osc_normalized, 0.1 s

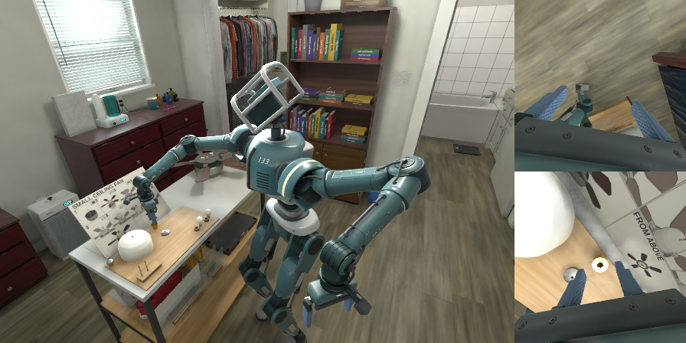R 528 -353 72, 0 -1 -100, 14 -99 1, 50. L 210 528 231, 1 -1 -100, 99 -16 1, 110. Base. Camera 559 822 906, -41 -77 -49, -87 49 -4

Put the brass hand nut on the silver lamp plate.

[-0.002, 0.001, -0.062, 0.000, 0.001, 0.023, 0.08, 0.000, 0.000, 0.000, 0.000, 0.000, 0.000, -1.00, 0.000, 0.000, 0.000]
